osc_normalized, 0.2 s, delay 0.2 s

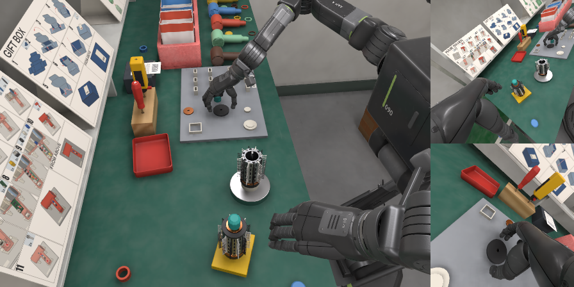R 496 -332 42, 0 0 -100, 99 -12 0, 67, tips 15 6 124, 23 87 126, 6 88 125, -10 40 66, -22 39 59. L 466 337 333, -11 -15 -98, -80 60 0, 96, tips 15 12 123, 21 -106 124, 4 -106 125, -13 -107 122, -28 -104 102. Base. Camera 654 557 840, -10 -67 -74, -98 18 -3

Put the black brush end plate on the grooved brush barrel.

[0.000, 0.001, -0.010, 0.000, 0.000, 0.000, -0.11, 0.001, 0.013, 0.000, 0.000, -0.008, 0.000, 0.000, -0.016, 0.000, 0.000, 0.000, 0.000, 0.000, 0.000, 0.000, 0.000, 0.000, 0.000, 0.000, 0.000, 0.000, -1.00, 0.000, 0.000, 0.000, 0.000, 0.000, 0.000, 0.000, 0.000, 0.000, 0.000, 0.000, 0.000, 0.000, 0.000, 0.000, 0.000, 0.000, 0.000]
